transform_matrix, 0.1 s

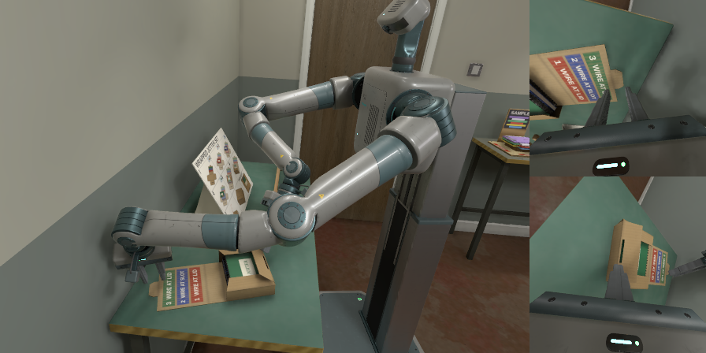R 454 194 59, 38 50 -78, 84 16 51, 0. L 767 285 32, 1 -42 -91, 98 18 -7, 36. Base. Camera 540 1001 670, -8 -91 -42, -100 6 5
right matrix: -0.379 0.844 0.380 0.454 0.853 0.160 0.496 0.194 0.358 0.513 -0.780 0.059; gripper: 0.000
left matrix: -0.189 0.982 0.009 0.767 0.888 0.175 -0.424 0.285 -0.418 -0.072 -0.905 0.032; gripper: 0.036
base: 0.000 0.000 0.000

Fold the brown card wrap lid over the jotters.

right matrix: -0.372 0.853 0.367 0.454 0.858 0.164 0.487 0.193 0.355 0.496 -0.792 0.049
left matrix: -0.188 0.982 0.016 0.767 0.888 0.177 -0.425 0.285 -0.420 -0.065 -0.905 0.016
